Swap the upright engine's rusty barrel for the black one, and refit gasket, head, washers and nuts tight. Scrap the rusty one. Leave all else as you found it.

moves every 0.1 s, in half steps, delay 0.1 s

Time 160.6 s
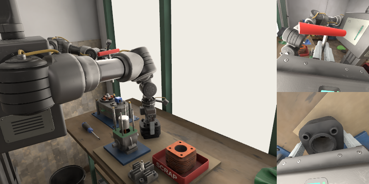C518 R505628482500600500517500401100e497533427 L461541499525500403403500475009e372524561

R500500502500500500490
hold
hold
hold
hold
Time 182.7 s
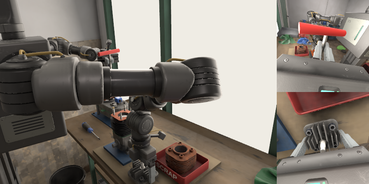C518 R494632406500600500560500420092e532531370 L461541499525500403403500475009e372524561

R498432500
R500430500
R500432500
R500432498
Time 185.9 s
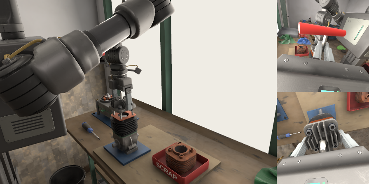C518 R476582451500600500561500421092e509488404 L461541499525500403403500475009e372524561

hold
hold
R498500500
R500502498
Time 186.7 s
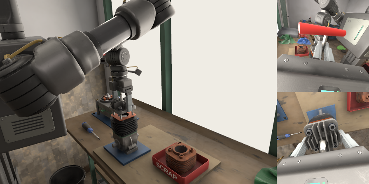C518 R476584451500600500561500421092e509490405 L461541499525500403403500475009e372524561

R500504500500502500500
R498500498
hold
hold
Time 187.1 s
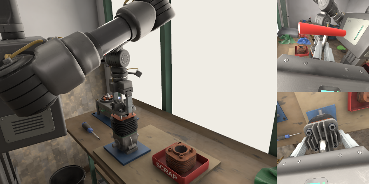C518 R476585451500600500561500421092e509491405 L461541499525500403403500475009e372524561

hold
R500500500
R500504500
R500508500
R500508500
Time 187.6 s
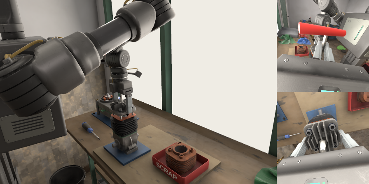C518 R476586451500600500561500421092e509491405 L461541499525500403403500475009e372524561

R500506498
R500506498
R500506498
R500506500
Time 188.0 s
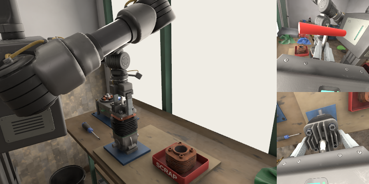C518 R476588451500600500561500421092e510493406 L461541499525500403403500475009e372524561

R500504500
R500504500
R500504498
R500504498500498500500
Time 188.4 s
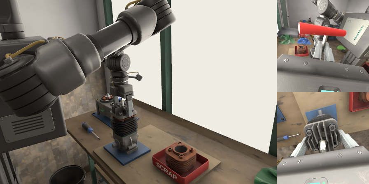C518 R476589451500600500561500421092e510494406 L461541499525500403403500475009e372524561

R500506498
R498504498
R498502498
hold
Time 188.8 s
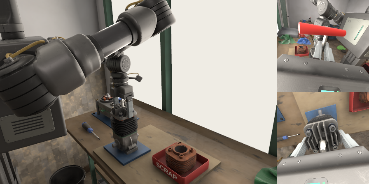C518 R476590451500600500562500421092e510495407 L461541499525500403403500475009e372524561

hold
R500504498500500500518
hold
hold
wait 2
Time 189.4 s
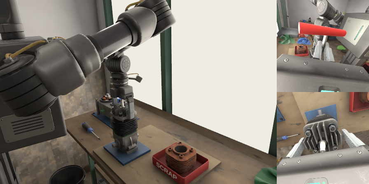C518 R476591451500600500562500421110e510495407 L461541499525500403403500475009e372524561

hold
R498492500
R498476500
R500448500
R500414500
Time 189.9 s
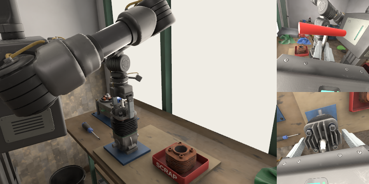C518 R476589451500600500562500421110e510494407 L461541499525500403403500475009e372524561

R504392494500502500500 L501498492
R509384487500506500500e485418451 L507498480500498500500
R520388475500510500500e490422438 L517500457500494500500
R536394462500516500500e495428426 L528500436498490500500
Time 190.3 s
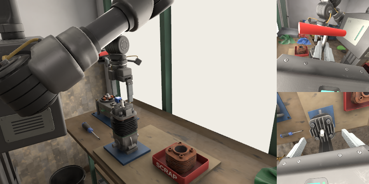C518 R477566449500600500559500420110e507476396 L462541497526500403403500474009e373524562

R545400451500520500500e491424412 L535500420498490498500
R547406447498522502500e485430413 L539500411498488498500
R539422453498520500500e487448427 L538502409498488500500
R528444468500514500500e493470450 L537502412498486500500
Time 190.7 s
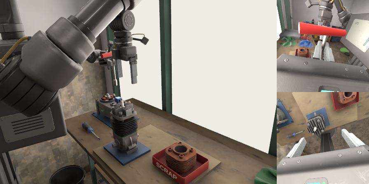C518 R485548441500600500549500413110e505465383 L468542483532499405405500468009e379525562

R515468483500508500500 L537502414498486498500
L537502416498488498500
R502498500 L532510430498490500500
L521524453498492500500
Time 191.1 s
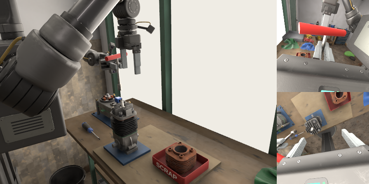C518 R489540437500600500543500410110e504461376 L476542463541497409409500459009e396527560

L510534475e530518494
L501536488
L500526498
L500512500
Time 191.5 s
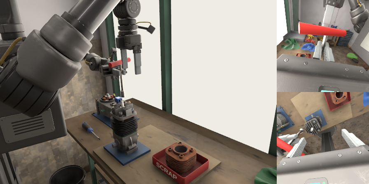C518 R489541437500600500543500410110e504461376 L478549458543496410410500457009e400531559

L500502500
hold
hold
L502504496500504500507
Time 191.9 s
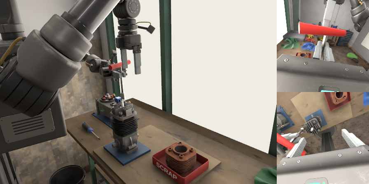C518 R489541437500600500543500410110e504461376 L478550458543497410410500457009e400531559

L503510492498508500500
L503516492
L502518496498504500500
L500520498500502500507
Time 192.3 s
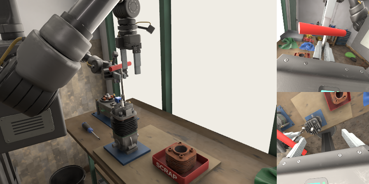C518 R489541437500600500543500410110e504461376 L479551457540496409408500460009e403532559

L500516498
L498510498
hold
L500500500
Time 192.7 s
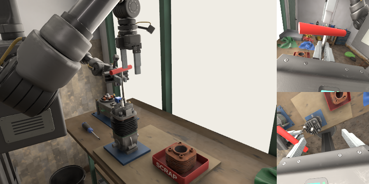C518 R489541437500600500543500410110e504461376 L479555457539496408408500461010e404535558

hold
hold
L500502500
L500504500
L500508500
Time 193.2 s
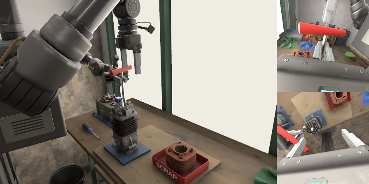C518 R489541437500600500543500410110e504461376 L479556457539496408408500461010e404535558

L500508500
L500506500
hold
hold
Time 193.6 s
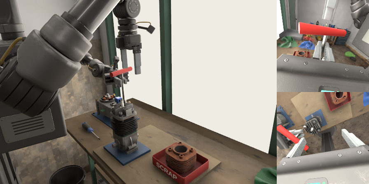C518 R489541437500600500543500410110e504461376 L479557457539496408408500461010e404536558

hold
R493498514500492500460 L500502498
R484498533500482500460 L500506498
R470498562500468500460 L500506500
R459498583500456500460
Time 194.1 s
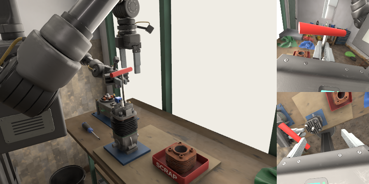C518 R487540441500600500551500414093e501460382 L479558457539496408408500461010e404536558

R454498595500450500464
R455502589500452498500
R472524560500468498500
R486544527502484500500
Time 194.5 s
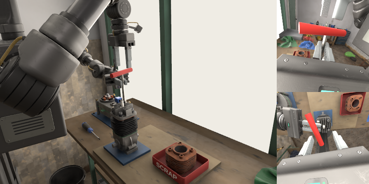C518 R478541459500600499576499435050e491461398 L479558457539495408408500461010e404536558

R498552506
R502544498502498502460e515518509
R502526498500500500460e506508506
R498508500500500500464
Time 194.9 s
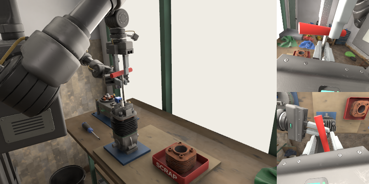C518 R478549461500600500579500438036e493465401 L479558457539496408408499461010e404536558

R496500500
hold
hold
hold
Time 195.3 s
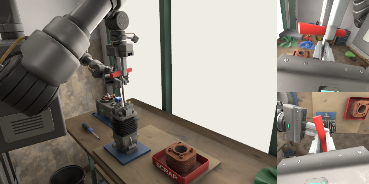C518 R477550461500600500579500438019e493465401 L479558457539496408408500461010e404536558

hold
hold
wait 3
R498502500500500500540
R498504500500500500540
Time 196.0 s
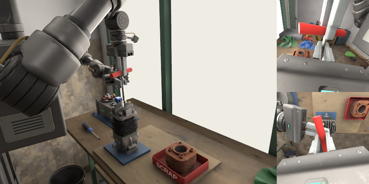C518 R477550461500600500579500438019e493465401 L479558457539496408408500461010e404536558

R498504500500500500540
R504504500500500500540
R514500499500500500540
R530500502500500500540
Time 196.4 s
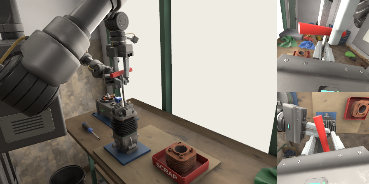C518 R477551461500600500579499438056e493466401 L479558457539496408408500461010e404536558

R546500505500500500540
R557500506500500500532
R561498506
R560498496502500500500
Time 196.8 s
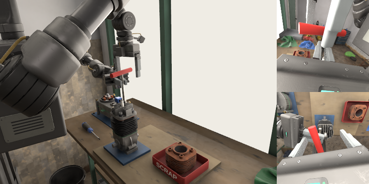C518 R487551462500600499579500438110e495467401 L479558457539496408408500461010e404536558

R557500478
R551500443
R537500414500498500500
R498500404e533482418 L500498500500500500507
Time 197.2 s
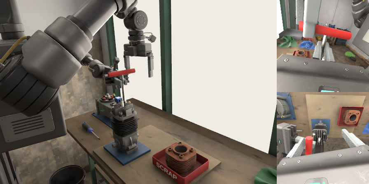C518 R498551455500600500579500438110e503466390 L479558457539496408408500461010e404536558

R453498417500496500500
R415496457
R400496502498496500500 L498500504
R417500553
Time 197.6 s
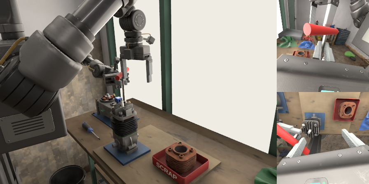C518 R488551442501600501580500440110e503463384 L479558456538496408408500461010e404536558

R447502587498496502500
R500502598
R547500583
R587500545502498500500
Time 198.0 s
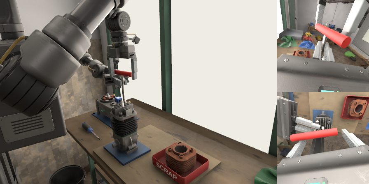C518 R481551459500600499581499441110e495466399 L479558458539496408408499461010e404536558

R600500500e515502487
R585498449502498500500
R553498415502498498500
R500498404
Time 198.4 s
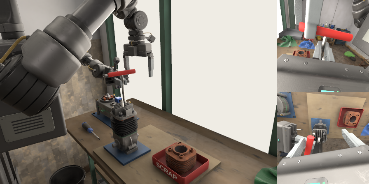C518 R499551456500600500582500443110e501465391 L479558457539496408408499461010e404536558

R455498415500496500500
R415498455
R400498500
R415500551498496500500e458494561
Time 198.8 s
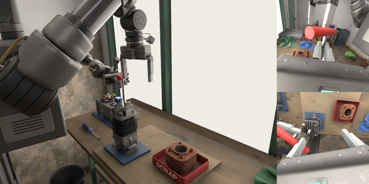C518 R489551442500600501583500444110e503463385 L479558456539496408408500461010e404536558

R447500587e449502579
R500500598e455512577
R545500585500498502500e472518560
R585500545502498500500
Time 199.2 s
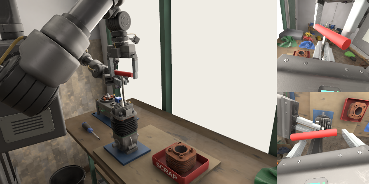C518 R480551457500600499584499445110e495463397 L479558458539496408408500461010e404536558

R600500500502498500500
R585500451502498500500
R555500416
R502500404500498498500
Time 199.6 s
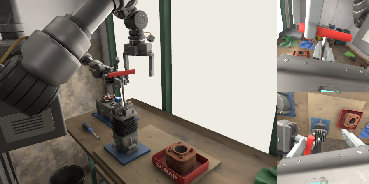C518 R497551459499600500585500447110e497465397 L479558457539496408408499461010e404536558

R455498415500496498500
R415498451e496480470
R402498498e477484513
R415498549498496502500e461494557
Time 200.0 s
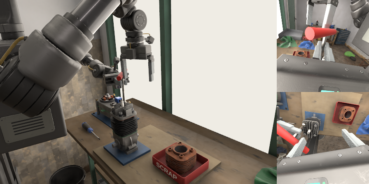C518 R490551443501600501585499448110e501461385 L479558456538496408408500462010e404536558

R445500586e455506579
R496500600500496502500
R544502589
R583500547502498500500
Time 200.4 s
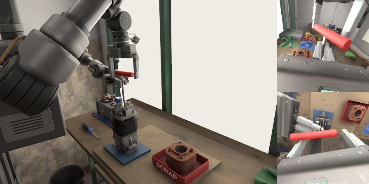C518 R481551457500600499587500450110e494462397 L479558458539496408408500461010e404536558

R600500502
R589500452502498500500
R555500418500498500500
R504498404
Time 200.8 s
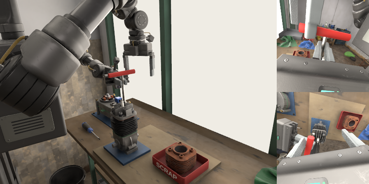C518 R499551458500600500588501452110e499464393 L479558457539496408408499461010e404536558

R456498413500498498500e519476427
R417498449500496500500e496478466
R399498494
R413498550498496500500
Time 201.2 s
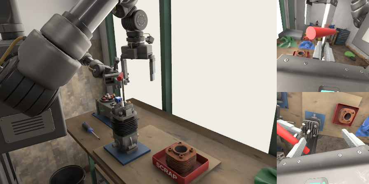C518 R493551444500600501588500453110e501461384 L479558456539496408408500461010e404536558

R443500586
R496502600500496502500
R540502590
R564500556
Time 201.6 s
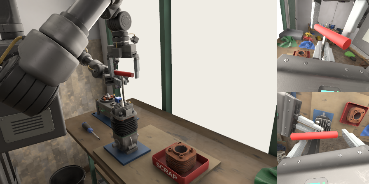C518 R482551460500600499589500455110e492463400 L479558458539496408408500461010e404536558

R560498524
R532498504
R500500496
R471500492
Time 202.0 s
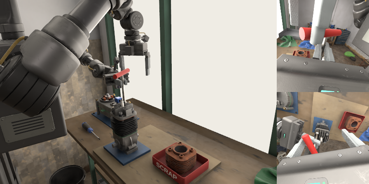C518 R492551465499600500589501455110e492465402 L479558457539496408408499461010e404536558

R455500487500498498460
R447498483500498498460
R447498481500500500460e492486493
R457500485
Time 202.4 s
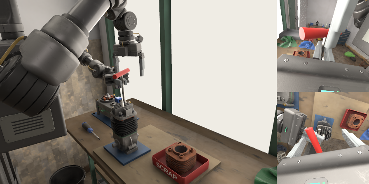C518 R483551463501600500590500456103e491463401 L479558457539496408408500461009e404536558

R471500490500500502460
R486500495500500500460
R496500498500500500460
R498500500500500500460
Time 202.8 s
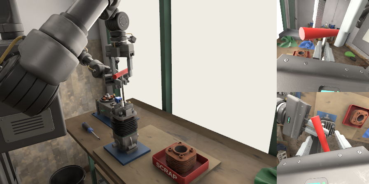C518 R477551461500600500590500456063e491462400 L479558457539496408408500461009e404536558

R500500500500500500460
R500500500500500500466
hold
hold
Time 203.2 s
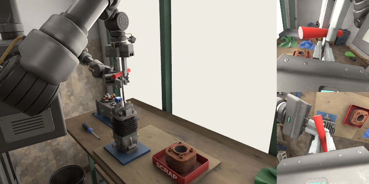C518 R477551461500600500590500456019e491462400 L479558457539496408408500461010e404536558

R500500500500540500500
R500500500500580500500
R500500500500602500500
R500500500500602502500
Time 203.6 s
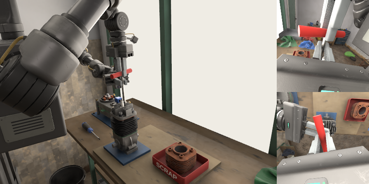C518 R477551461501600500569500428019e493465401 L479558457539496408408499461010e404536558

R500500500500604502500
R500500500500602500500e514516503
R500500500500584500500
R500500500500560500500
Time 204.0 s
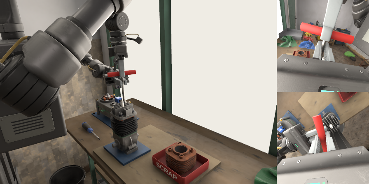C518 R477551461500600500515500401019e495468402 L479558457539496408408499461010e404536558

R500500500500534500500
hold
R500500500500508500500
hold
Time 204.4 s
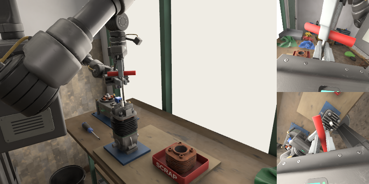C518 R477551461500600500490500400019e496469402 L479558457539496408408500461010e404536558

hold
R500500500500492500500 L500500500500500500512
R500500500500480500500
R500500500500482500500
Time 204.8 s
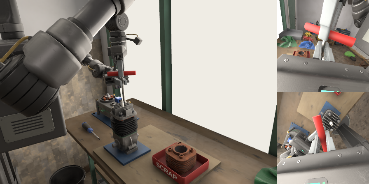C518 R477551461500600500493500400019e496469402 L479558457539496408408500461010e404536558

R500498500
R500486500500498500500
R500470500
R498454498e479470485
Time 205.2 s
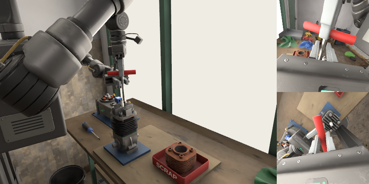C518 R477549461500600500499500400019e495467402 L479558457539496408408500461022e404536558

R498444498e469458482
R498438498e461452478 L498494498
R500442496e465458480 L498488494
R498460476500506500500e488472471 L498488474
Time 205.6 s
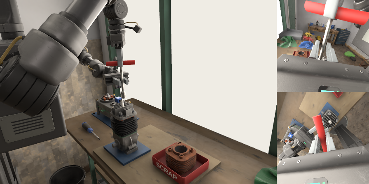C518 R477537461500600500499500400019e488459398 L479557457539496408408500461022e404536558

R495478454500512500500 L497490452
R494490436500516500500 L496496432
R494496428500518502500 L495500424e553514479
R492500428500518502500 L493504422e557516478
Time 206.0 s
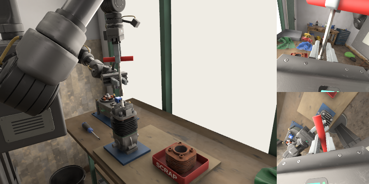C518 R476534450500600500489500401019e493456388 L478556445539496408408500461022e412538555

R492506438500516500500 L492506432e553520475
R494520462498512500500 L493512458e533522482
R495534486498508500500 L497516486e511518491
R498542500498506500500 Le502510496
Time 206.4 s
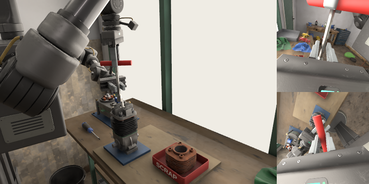C518 R475538441500600500480500402019e498458383 L477558435539496408408500461022e419541552

R500542504500504500500
R500538500500504500500
R500532496
R500518496500502500500 L500500496
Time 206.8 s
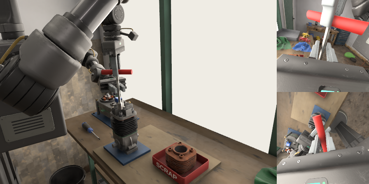C518 R475546441500600500477500403019e502463386 L477559436539496408408500461022e419542552

hold
R498498502
hold
hold
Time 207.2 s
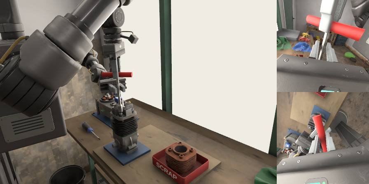C518 R475547441500600500477500403019e502463386 L477559436539496408408500461022e419542551

R500500496
hold
R500504496
R500504498
